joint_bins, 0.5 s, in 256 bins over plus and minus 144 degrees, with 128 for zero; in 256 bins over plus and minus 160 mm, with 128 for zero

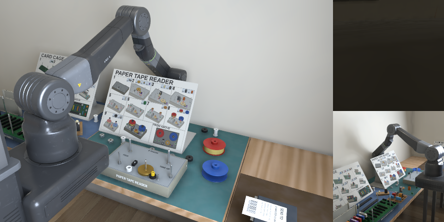R joints 7 74 55 0 51 -11, 695 -142 765, 0 0 -100, 8 -100 0, 15. Torso joints 510. Base. Camera -429 -590 1389, 82 37 -43, 42 -91 4

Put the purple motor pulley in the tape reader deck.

128 126 129 128 129 120 0 128 128 128 128
